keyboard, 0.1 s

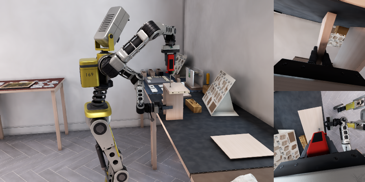R 213 236 1595, 0 100 0, -99 0 -13, 42. L 216 537 1595, 100 -1 6, -6 0 100, 16. Base. Camera 1432, -1 25 97, 100 3 0

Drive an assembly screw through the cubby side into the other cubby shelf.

R> x10 L> x15
